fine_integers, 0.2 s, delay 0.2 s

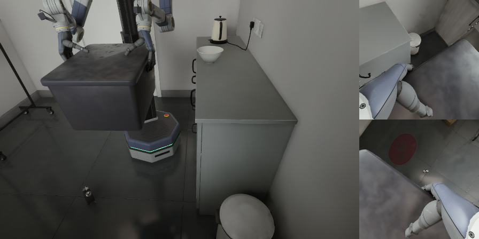R 428 -380 1057, 51 56 -65, -19 -67 -72, 96, tips 15 -12 123, 21 106 124, 4 108 125, -13 107 121, -28 104 102. L 553 -146 1049, 3 -71 -70, -62 -57 54, 96, tips 15 10 123, 21 -109 123, 4 -109 124, -13 -107 122, -28 -104 102. Camera 1431 -327 1353, -74 32 -59, 42 91 -4
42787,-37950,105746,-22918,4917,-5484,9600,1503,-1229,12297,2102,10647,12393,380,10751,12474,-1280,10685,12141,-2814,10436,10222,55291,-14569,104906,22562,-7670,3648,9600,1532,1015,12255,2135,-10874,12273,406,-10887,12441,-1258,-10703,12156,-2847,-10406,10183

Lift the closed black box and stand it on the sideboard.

43628,-35683,105923,-22210,4394,-5523,8920,1492,-1200,12307,2090,8246,12893,500,7549,12574,-1287,10333,12227,-2815,10434,10224,54042,-16748,105315,21889,-7878,3458,8918,1361,742,12303,2206,-9159,12710,412,-7365,12449,-1159,-9311,12402,-2853,-10409,10181
